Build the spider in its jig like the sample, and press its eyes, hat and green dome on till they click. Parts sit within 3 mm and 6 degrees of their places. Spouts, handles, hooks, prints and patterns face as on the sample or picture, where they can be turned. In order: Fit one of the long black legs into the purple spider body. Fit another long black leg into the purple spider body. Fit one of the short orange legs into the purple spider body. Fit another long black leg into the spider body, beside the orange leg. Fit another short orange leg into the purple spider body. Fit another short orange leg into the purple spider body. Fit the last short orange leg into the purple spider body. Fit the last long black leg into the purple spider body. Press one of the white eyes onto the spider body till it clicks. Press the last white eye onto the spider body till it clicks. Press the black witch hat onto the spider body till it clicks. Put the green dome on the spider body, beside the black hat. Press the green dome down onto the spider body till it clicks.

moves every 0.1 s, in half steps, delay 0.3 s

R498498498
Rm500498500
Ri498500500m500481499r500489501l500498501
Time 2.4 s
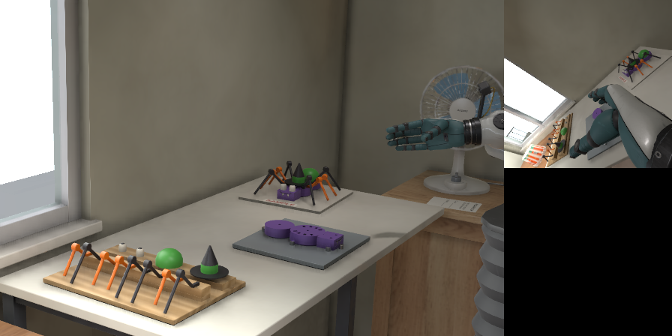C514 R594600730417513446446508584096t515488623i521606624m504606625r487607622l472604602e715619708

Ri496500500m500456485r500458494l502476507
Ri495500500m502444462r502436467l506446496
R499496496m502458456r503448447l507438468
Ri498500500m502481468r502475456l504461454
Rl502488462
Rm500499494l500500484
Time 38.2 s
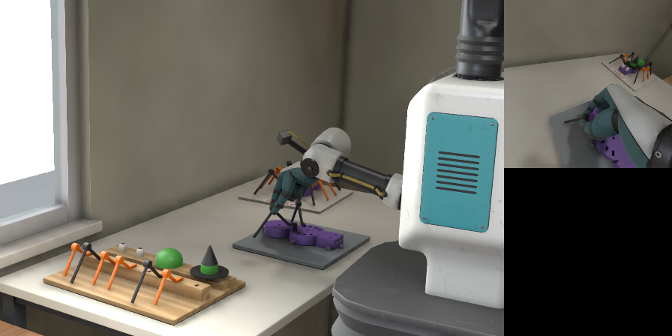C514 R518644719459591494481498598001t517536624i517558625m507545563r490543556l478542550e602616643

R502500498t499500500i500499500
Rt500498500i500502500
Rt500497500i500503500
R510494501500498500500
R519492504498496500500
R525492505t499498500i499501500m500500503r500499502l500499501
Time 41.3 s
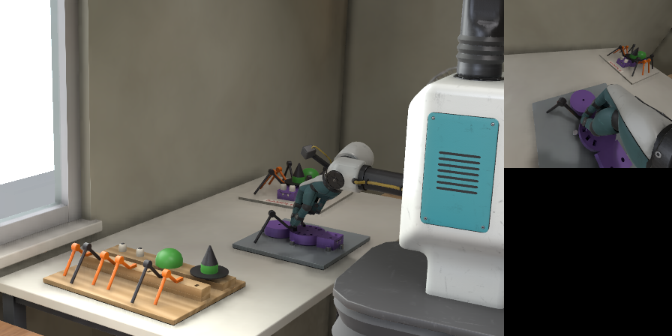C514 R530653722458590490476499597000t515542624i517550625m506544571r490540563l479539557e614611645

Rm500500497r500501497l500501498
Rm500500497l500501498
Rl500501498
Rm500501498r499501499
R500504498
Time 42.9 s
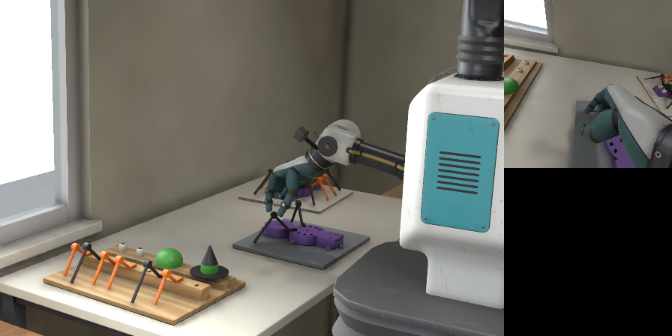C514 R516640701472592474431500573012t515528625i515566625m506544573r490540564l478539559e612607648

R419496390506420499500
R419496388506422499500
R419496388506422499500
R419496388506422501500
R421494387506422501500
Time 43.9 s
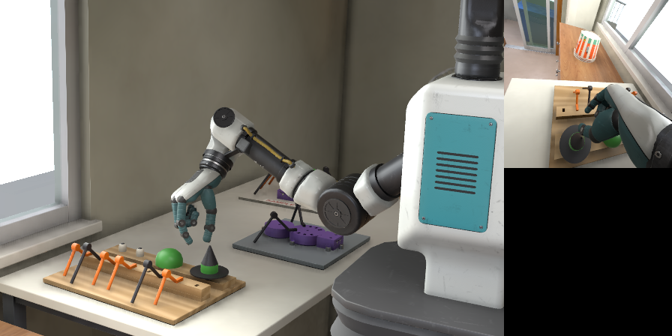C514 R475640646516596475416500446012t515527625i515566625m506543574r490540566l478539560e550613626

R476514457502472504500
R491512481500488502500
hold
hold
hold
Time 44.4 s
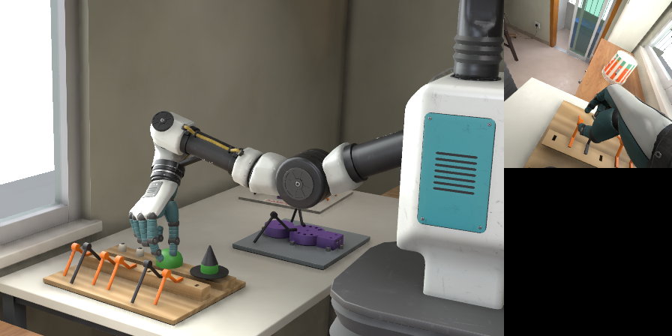C514 R463642629522597486446500416012t515527625i515566625m506543574r490540566l478539560e529598614

hold
hold
hold
R504498498
hold
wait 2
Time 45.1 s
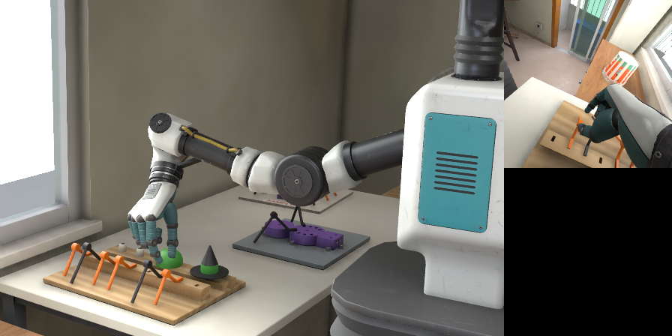C514 R463642628522597486446500416012t515527625i515566625m506543574r490540566l478539560e529597614

R502506498
R502516498
R502524498
R502526498
R502524498
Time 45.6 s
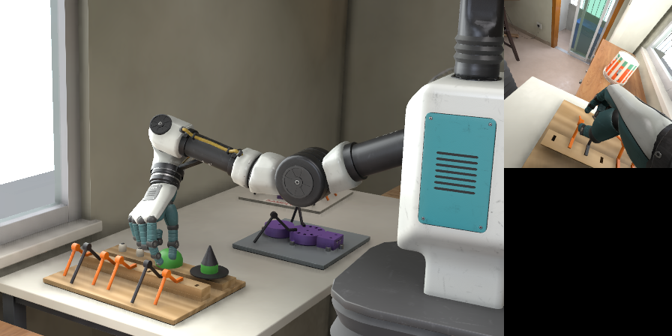C514 R463643629522597486446500416012t515527625i515566625m506543574r490540566l478539560e529597614

R502518498
R501508496
hold
R503498496
hold
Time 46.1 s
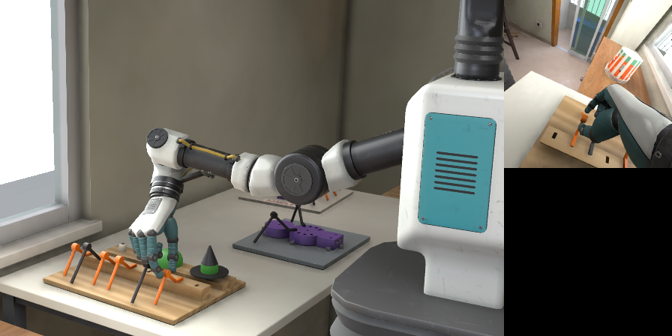C514 R463650629522597486446500416012t515527625i515566625m506543574r490540566l478539560e529596614

hold
Rt500506500i500496500
R502498498
Rt500506500i500496500
Rt500506500i500495500
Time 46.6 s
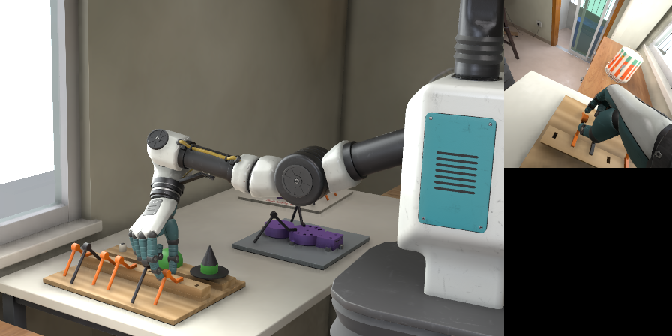C514 R464650629522597486446500416012t515528625i515566625m506543574r490540566l478539560e529597614

Rt500500499
R501494496t500504499i500498499
R501482496t500508497i501494497m500500498r500500499l501500499
R502466498t501511497i501492497m500500497r500500497l501500497
R504448501500504500500t501512496i501492497
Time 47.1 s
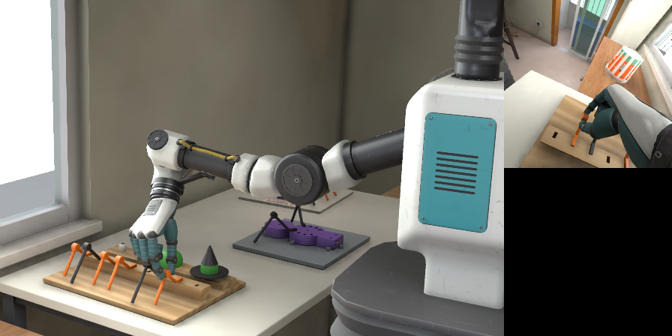C514 R464650629522597486446500416005t515532625i515561626m506543574r490540566l478539560e529596614

R511440507500510500500t501512496i501491497m500500497r500500497
R525440525500524500500i502490497m500500497r500500497l501500497
R540446543500540500500t501511497m500500497
R552456562500554500500m500500497r500500497
R562468573500564500500m500500497r500501497l500500498
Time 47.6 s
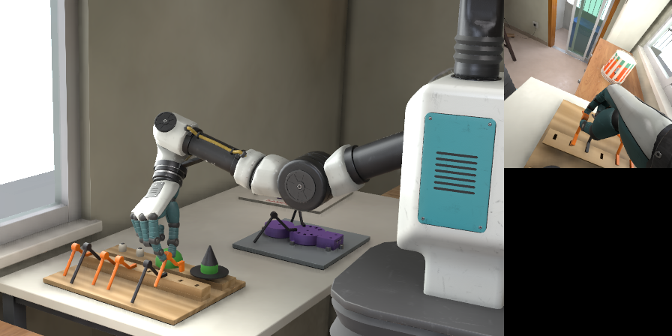C514 R465640630521597485442500419002t515535624i516561625m506544571r490540562l479539557e530599615

R569482578498570500500
R571490580498574500500m500500497r500501498l500501498
R571494582498574500500
R571496582500576500500m500500497r500501498
R571498580500574500500
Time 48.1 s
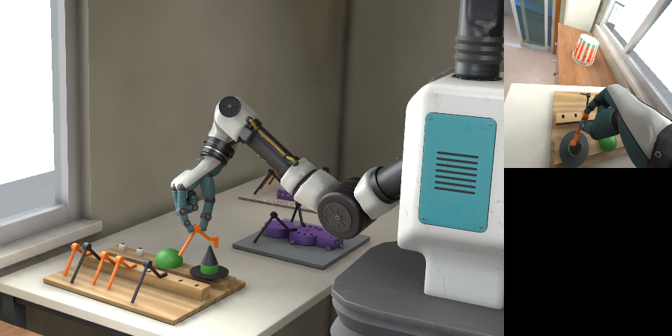C514 R479632648510597476409499459002t515535624i516561625m507544566r490541558l479539553e550614625

R571498580500576500500m500501499r499501499l500501499
R571496578500574502500
R571496578500574502500
R569496578500574500500t502511497r500501499l500501499
R569498578500576500500
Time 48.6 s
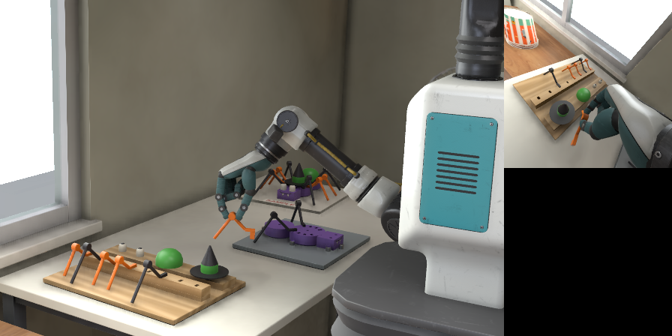C514 R496632669493597475403499524003t515535624i516561625m507544563r490542556l479541552e582621637

R569498578502576500500
R568498576502574500500
R569496578500574500500
R569498580500576500500
R567498580502576500500
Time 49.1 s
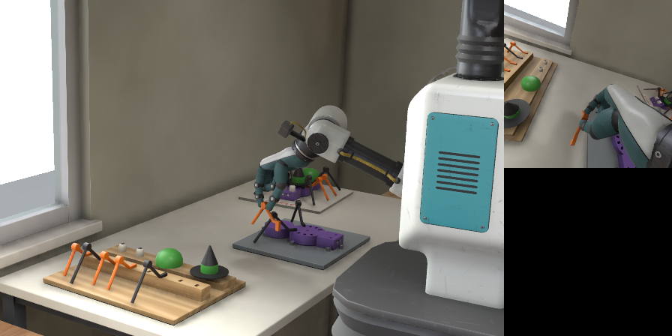C514 R514632690478597486438498578003t516535624i516561625m507545563r490543556l478542551e607615644

R567498578502576500500
R566498576500576500500
R566498576500576500500
R565500578500576498500
R565506578500576498500
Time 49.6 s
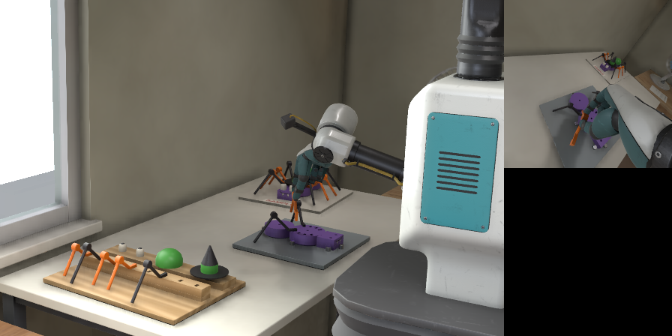C514 R531632711473596502499497600003t516535624i516561625m507545563r490543556l478542551e612611646

R560520573500572498500
R552540562502562498500
R538550541500546498500
R521550519500526498500
R507538505500512500500
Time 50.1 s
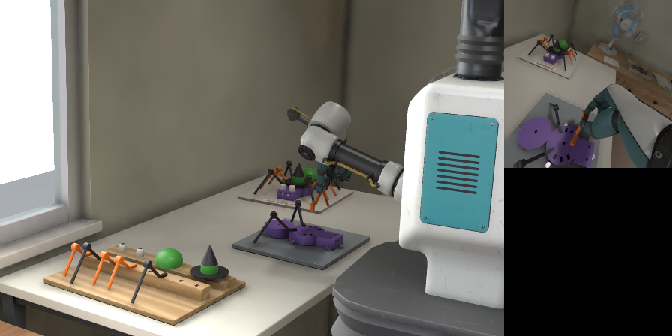C514 R548635732480596518559497581003t516535624i516561625m507545563r490543556l478542551e598612646

R502518498
hold
hold
hold
R499502496496502501500
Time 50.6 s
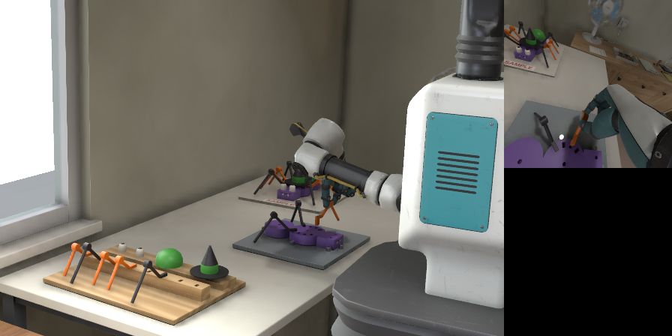C514 R552644737484596521572497570003t516535624i516561625m507545563r490543556l478542551e590614645

R499506496492502503500
R499506496
R502502498
R501502496
R501502496
R499502496
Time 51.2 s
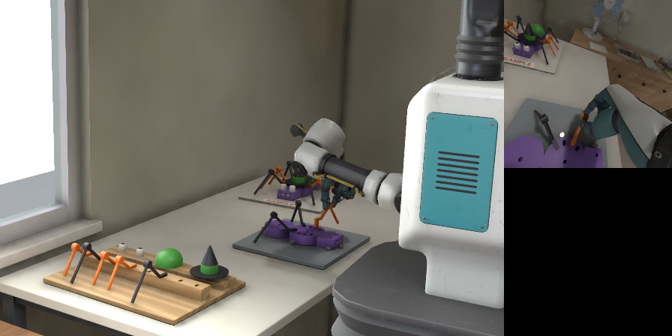C514 R551646736483597518572500569003t516535624i516561625m507545563r490543556l478542551e589613645

R500502498
hold
hold
R499498496
hold
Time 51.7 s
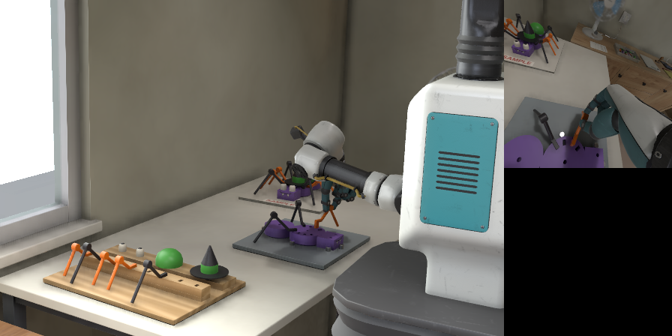C514 R552647736483597518572500569002t516535624i516561625m507545563r490543556l478542551e589614645

hold
Rt501505499i501494499
Rt500499500i500499500
Rt500498500i500502500
R499498496t500495500i500503499
Rt500495500i500503499
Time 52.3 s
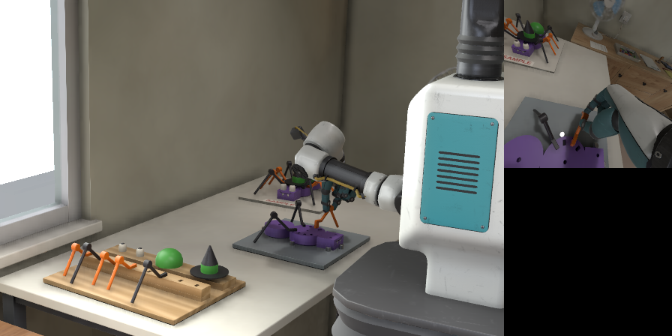C514 R552647736483597518572500569003t516536624i516563626m507545563r490543556l478542551e589614645

hold
R502496498i500502500
Rt500497500i500500501m500499502r500499502l500499501
Rm500499506r500499504l500498504
Ri499499500r500498507l501497504
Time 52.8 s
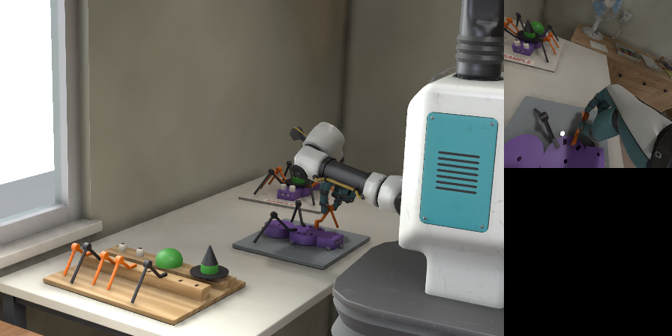C514 R551648736483597518572500569010t516530624i516567625m507545563r490543556l478542551e589614645

R500486498498500500500t499499500m500500506l501499505
R500470498498498500500m500500502
R498464496498488496500m500500502r500500502l500500503
R497474494495474493500m500500502r500500502
R495486493493464491500r500500502l500500502
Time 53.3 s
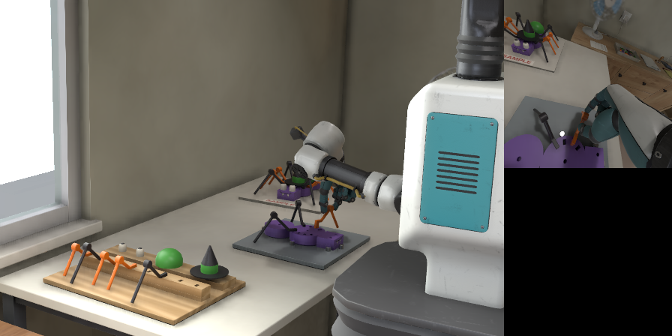C514 R551647736483597517572501569012t515528624i515567625m507543570r490540562l479539556e589614645

R493492493493458491500m499500502r500500502
R491494493493456489500m499500502l501500501
R491496493494456487500r500500501
R491496493494454487500
R491496491496452486500
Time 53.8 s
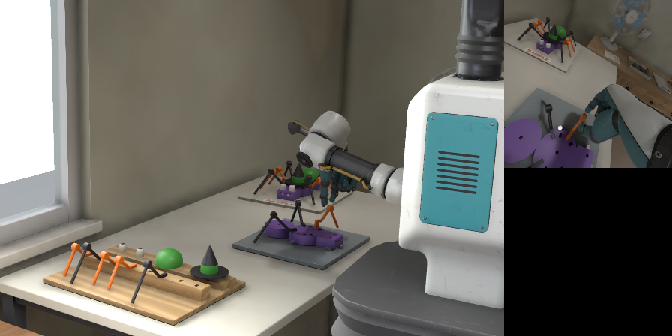C514 R550643735486599508551500586012t515528624i515567625m506543572r490540565l478540559e593612647

R489496491496450486500
R491496491498450484500
R491496489500452484500
R491496489500454486500
R489496489502456488500
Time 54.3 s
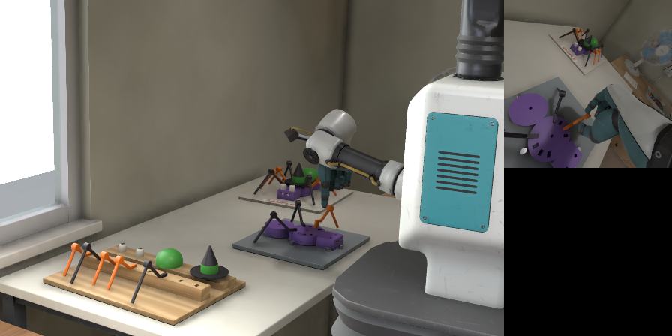C514 R548643734498600500512500599012t515528624i515567625m506543573r490540566l479539559e598611648

R491496491502456488500
R491498491504458487500
R493496491504460487500
R493496489505462489500
R493494491505464491500
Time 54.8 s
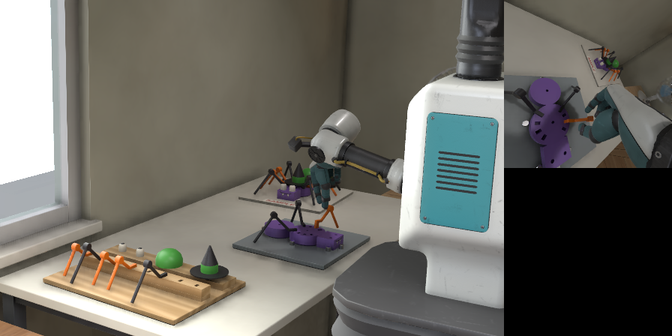C514 R546643732510599503472500596012t515528624i515567625m506543573r490540566l479539559e602610648

R493496489507464491500
R494498489507464491500
R495502491507468491500
R497510494505478493500
R495514495502486498500
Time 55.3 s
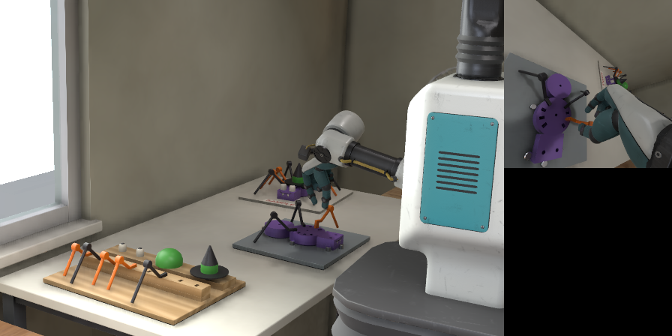C514 R544643730517598512442500582012t515528624i515567625m506543573r490540566l479539559e606609649

hold
R499500496500498500500
hold
R502496498
hold
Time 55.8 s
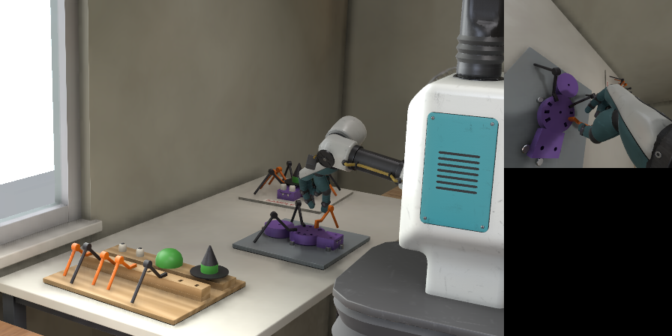C514 R543645730518597518430500572012t515528624i515567625m506543573r490540566l479539559e609609648

hold
R500500498t500505500i500495500
R500506498
R500508498i500495500
R502508498t500504500i500495500
R502508498t500504500i501495500
R499508496t500504500i501495500
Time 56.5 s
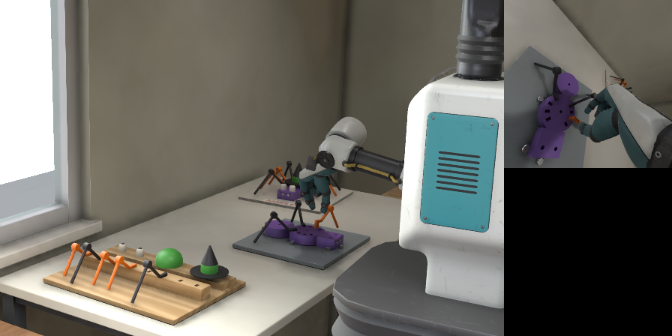C514 R543646730518597518430500572007t515531624i515564625m506543573r490540566l479539559e608609648

R499508496t500504500i501495500m500500501
R500506498t500504500i500495500
R502508498t500504500i500495500
R500508498t500505500i500495500
R499510496t500502500i500497500
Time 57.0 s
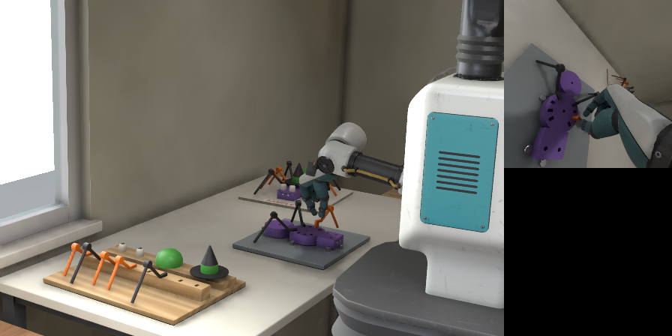C514 R543649730518597518430500572000t515536624i516557626m506543574r490540566l479539559e608610647

R498508496t501511496i502487495m500500499r500500499
R499512496t503526488i505474487m500500497r500500497l500500498
R499514496t505538478i508462476
R501518496t506540476i509461474m500500497r500500497l501500497
R501518496t506534481i508465478m500500497r500500497
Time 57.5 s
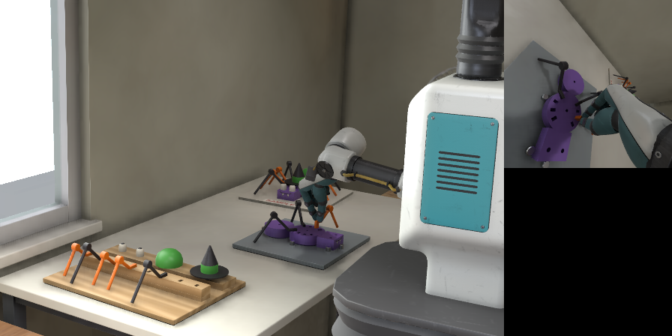C514 R543652730518597518430500572000t515540625i517552626m506543574r490540566l479539559e607612646

R501516496t507530484i507468481m501500497l501501498
R501512496t508530483i507467480m501500497r500500497l500500498
Rt508532483i508466480m500500497l500500498
Rt508533482i508465479m500500497r500501497l500500498
Rt508533481i508464477m500500497l500501498
